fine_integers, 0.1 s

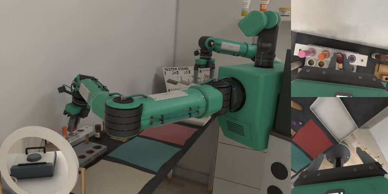R 485 -122 266, 0 0 -100, 0 -100 0, 110. L 474 646 134, 30 18 -94, 49 -87 -1, 18. Base. Camera -581 1009 567, 79 -55 -26, -56 -83 3
48536,-12246,26618,31413,-6,-33,11000,47431,64611,13411,-29026,-7576,-5154,1803,0,0,0

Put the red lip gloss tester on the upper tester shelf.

48554,-12212,26614,31420,-5,-23,11000,47473,64603,13282,-29040,-7572,-5145,3603,-2,-1,-1
